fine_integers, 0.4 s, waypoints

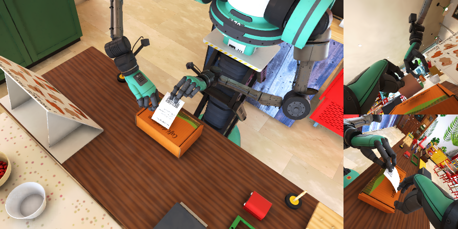R 478 -92 1027, 0 2 -100, 3 100 2, 29, tips 15 24 124, 23 69 125, 6 69 125, -10 40 66, -21 39 60. L 404 -29 1033, 92 -7 -37, -37 1 -93, 0, tips 13 -42 124, 23 -54 125, 2 -51 124, -10 -43 56, -22 -42 51. Base. Camera 913 310 1750, -50 -34 -80, -63 78 6
47780,-9221,102705,-482,-31377,-283,2922,1466,2447,12447,2348,6878,12518,617,6860,12510,-957,4037,6622,-2131,3881,5972,40358,-2884,103308,-14526,15431,-10544,0,1285,-4248,12390,2319,-5377,12482,179,-5117,12404,-998,-4288,5551,-2205,-4240,5077,0,0,0

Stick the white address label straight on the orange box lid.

47749,-9189,102692,-483,-31377,-288,2874,1454,2455,12447,2334,6815,12516,596,6817,12541,-959,4040,6636,-2164,3876,5979,40017,-3364,100227,-14297,15319,-10678,0,1394,-6113,11629,2127,-4559,12178,476,-3976,11676,-1014,-4270,5567,-2169,-4239,5078,-15,6,-1
